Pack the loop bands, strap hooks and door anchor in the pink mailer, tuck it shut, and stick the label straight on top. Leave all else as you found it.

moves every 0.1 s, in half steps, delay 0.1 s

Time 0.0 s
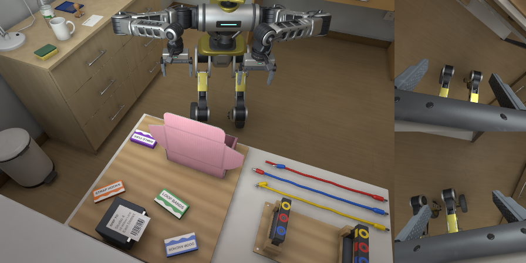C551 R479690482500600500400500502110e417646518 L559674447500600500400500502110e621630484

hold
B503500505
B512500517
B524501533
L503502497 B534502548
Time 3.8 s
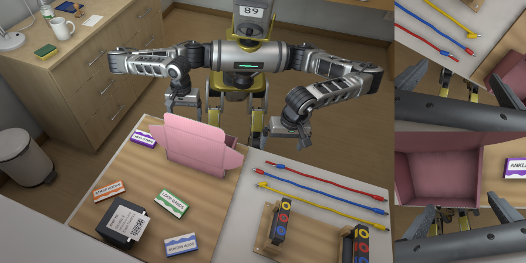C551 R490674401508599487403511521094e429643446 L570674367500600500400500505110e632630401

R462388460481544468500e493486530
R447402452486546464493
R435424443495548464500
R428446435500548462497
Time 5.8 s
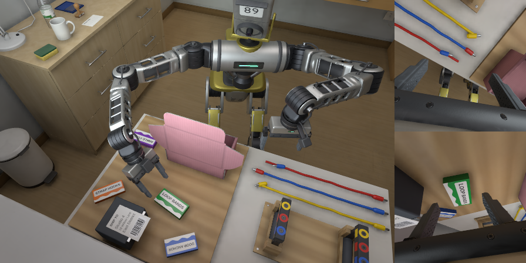C551 R467700345544584468558501582076e434655434 L570674367500600500400500505110e632630401

hold
hold
hold
R503506497
R508516493
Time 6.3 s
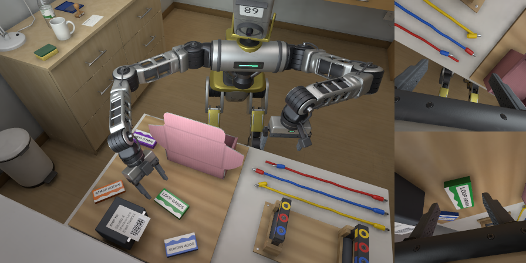C551 R466701344544584468559500581076e434655434 L570674367500600500400500505110e632630401

R513532489
R517544486
R517546486e511510482
R515542489
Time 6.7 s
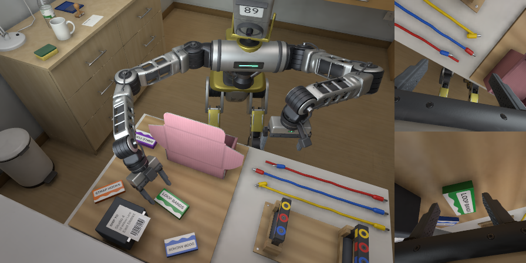C551 R469709342544584468559500581076e436657431 L570674367500600500400500505110e632630401

R510528491
R507518496500500500497
R503508497
R500502500500500500497
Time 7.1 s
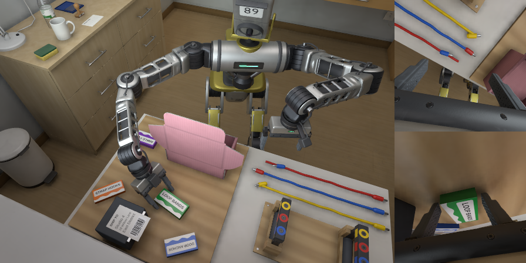C551 R472714340544584468559500581073e437659429 L570674367500600500400500505110e632630401

R500500500
R500500500500500500497
R500500500
R500500500500500500497
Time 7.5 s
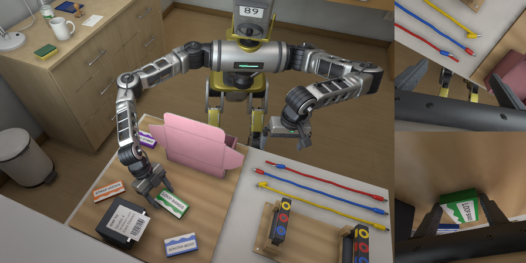C551 R472714340544584468559500581067e437659429 L570674367500600500400500505110e632630401

hold
R500500500500500500497
hold
R500500500500500500497
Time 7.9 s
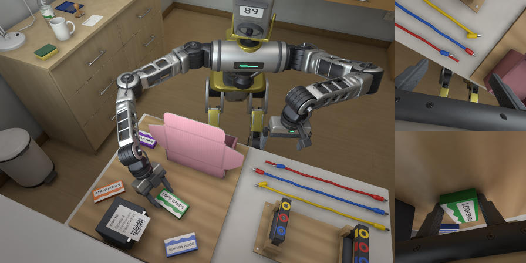C551 R472714340544584468559500581061e437659429 L570674367500600500400500505110e632630401

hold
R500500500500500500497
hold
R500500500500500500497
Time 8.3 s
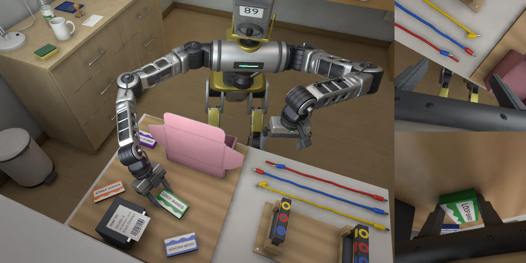C551 R472714340544584468559500581055e437659429 L570674367500600500400500505110e632630401

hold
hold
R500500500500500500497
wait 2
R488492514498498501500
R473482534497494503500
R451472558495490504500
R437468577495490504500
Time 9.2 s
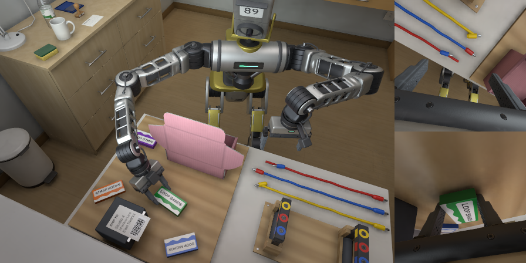C551 R469713344544584468557502582056e435659432 L570674367500600500400500505110e632630401

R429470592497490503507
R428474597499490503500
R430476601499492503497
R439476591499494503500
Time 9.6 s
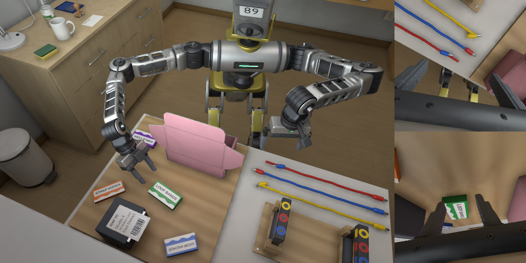C551 R454706362543584468551506586053e426657451 L570674367500600500400500505110e632630401

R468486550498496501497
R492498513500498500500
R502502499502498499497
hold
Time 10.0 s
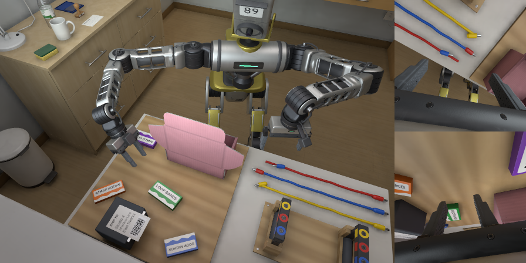C551 R447703374544584468549508587047e424656464 L570674367500600500400500505110e632630401

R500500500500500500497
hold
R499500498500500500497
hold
